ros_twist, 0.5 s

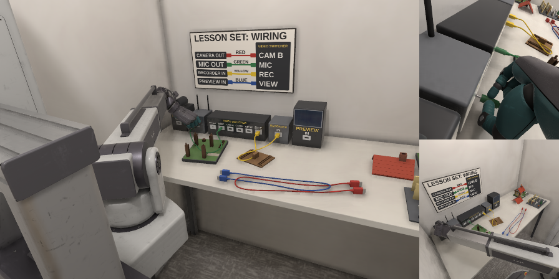R 723 313 38, 36 3 -93, 8 -100 1, 0, tips 18 38 103, 19 58 105, 7 33 70, -8 29 64, -17 31 56. Base. Camera -312 -535 596, 73 54 -43, 56 -82 -8

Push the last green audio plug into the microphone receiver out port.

twist: {linear: {x: 0.013, y: 0.004, z: 0.001}, angular: {x: 0.00, y: 0.00, z: 0.00}}
gripper: {position: 0.000}
thumb: {thumb_x: 0.002, thumb_y: 0.017, thumb_z: -0.014}
index: {index_x: 0.004, index_y: -0.014, index_z: -0.015}
middle: {middle_x: 0.000, middle_y: 0.000, middle_z: 0.000}
ring: {ring_x: 0.000, ring_y: 0.000, ring_z: 0.000}
little: {little_x: 0.000, little_y: 0.000, little_z: 0.000}
cmd_vel: {linear: {x: 0.000, y: 0.000}, angular: {z: 0.000}}
